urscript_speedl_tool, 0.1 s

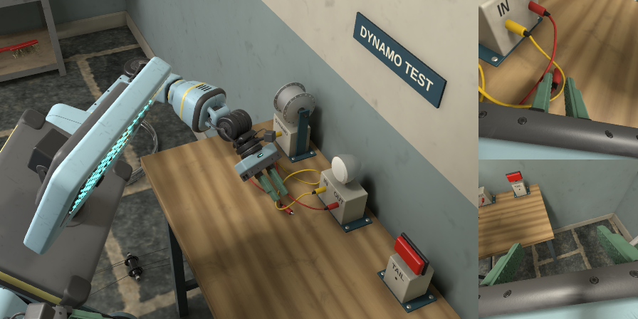R -164 699 366, 81 56 16, 27 -12 -96, 110. L 103 1024 993, 55 59 -60, -73 0 -68, 20. Base. Camera 1067, 0 67 74, 100 0 0

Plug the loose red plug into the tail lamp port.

speedl(in_tool([0.000, 0.000, 0.000, 0.00, 0.00, 0.00]), a=5) # right
rq_move(0) # right
speedl(in_tool([-0.022, 0.007, 0.078, 0.03, -0.02, 0.00]), a=5) # left
rq_move(209) # left
set_base([0.000, 0.000, 0.00])
